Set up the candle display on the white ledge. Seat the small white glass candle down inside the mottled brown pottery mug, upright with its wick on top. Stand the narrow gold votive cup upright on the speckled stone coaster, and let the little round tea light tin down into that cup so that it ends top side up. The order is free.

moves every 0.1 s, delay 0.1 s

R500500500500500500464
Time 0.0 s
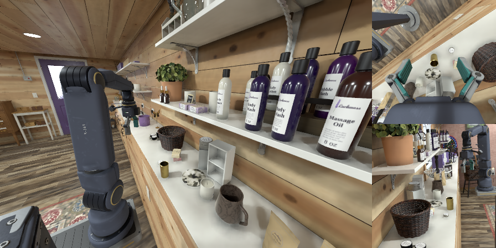C519 R428561401498600502500498600096e438499326

R502506503501505501500
R506514507503511503500
R509519508504515503500
R509521509504517504500
R509521509504517504500
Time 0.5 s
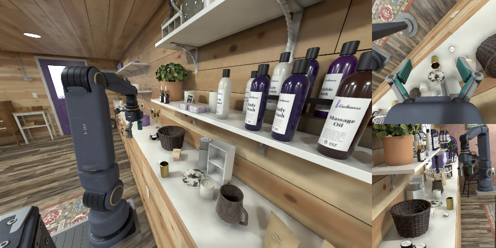C519 R431569405494600507521494598090e438499327

R509520509504517503500
R509520510505517503500
R509520510505516504500
R509520509504516504500
R509520509504517504500
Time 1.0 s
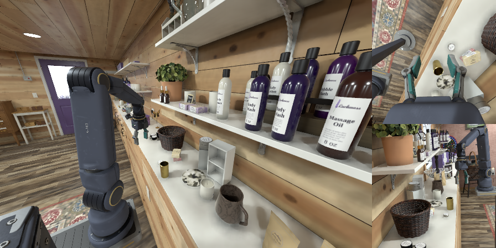C519 R436580410491598517551490585060e440500330

R509520509505517503500
R509520509505517503500
R509521509504517504500
R509521509504517504500
R509520510504516503500
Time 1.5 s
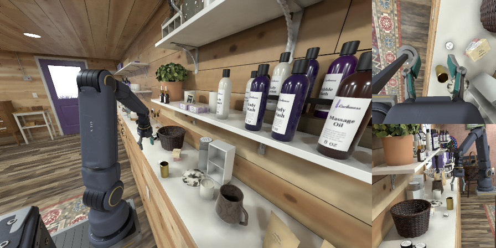C519 R441592415492596528577489563060e441500335

R509520510504516503500
R509520509505516503500
R509519509505517504500
R510520509504517504500
R510520510504517503500
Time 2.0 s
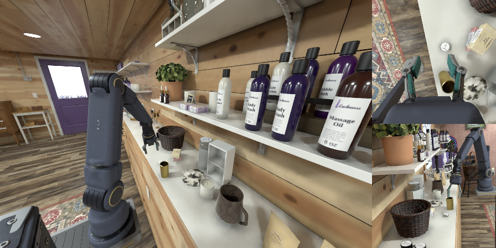C519 R447603421495593537593491534060e443502343

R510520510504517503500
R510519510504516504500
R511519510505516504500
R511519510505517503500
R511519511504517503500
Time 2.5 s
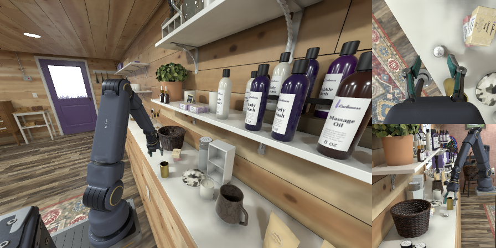C519 R453614427502589545600496502060e444507353

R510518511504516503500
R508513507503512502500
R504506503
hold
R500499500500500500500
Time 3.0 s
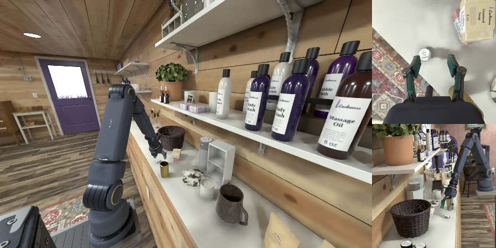C519 R456620430508588548599500485060e444510359

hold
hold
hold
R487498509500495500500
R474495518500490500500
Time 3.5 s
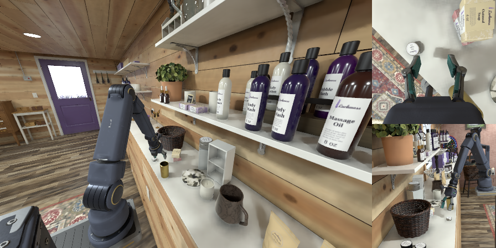C519 R454619431506588548599500488060e443510360

R470494520500488500500
R473495518500488500500e494504506
R483497511500492501500e496503504
R494499504e500501501
Re502500500
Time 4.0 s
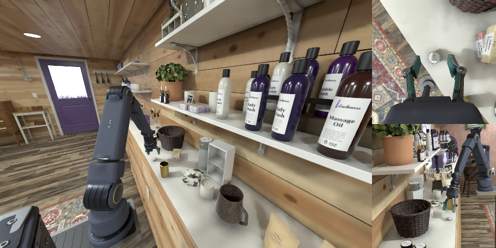C519 R443617439498588548600500504060e440511362

hold
R500502500
R500516502
R500529504
R500526504
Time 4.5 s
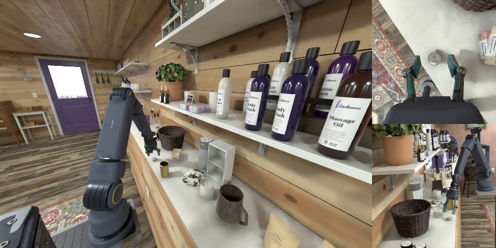C519 R443624440498588548600500504060e442515367

R500516502
R500508500
R500502500
hold
hold
R500500500500500500471
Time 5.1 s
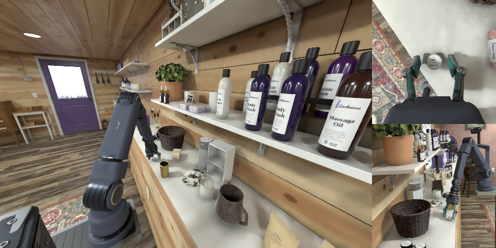C519 R443628440498588548600500504060e444517370

hold
hold
hold
hold
hold
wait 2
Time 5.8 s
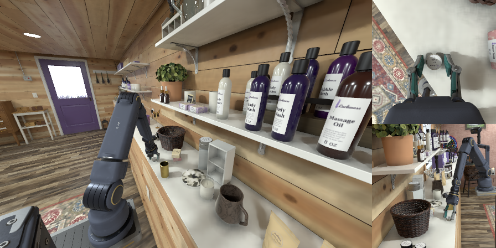C519 R443628440498588548600500504038e444517370

hold
hold
R500500500500500500493
R500500500500500500504
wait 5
R504483492
R509466483500499500500
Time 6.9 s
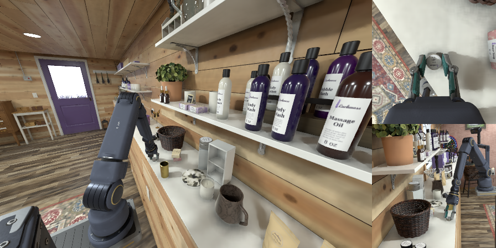C519 R443625439498588548600500504037e444515367

R514462475500498500500
R518467469
R519469466500498500500
R520470464
R520472463499498500500
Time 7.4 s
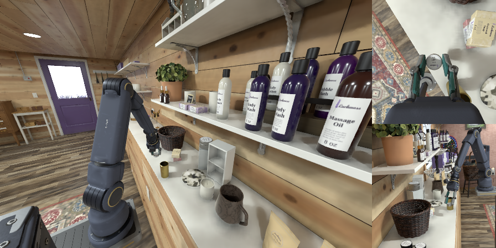C519 R453607422497587549600500507037e447503343

R520476463
R521483463499498500500
R521492462
R522505460500498500500
R521515462
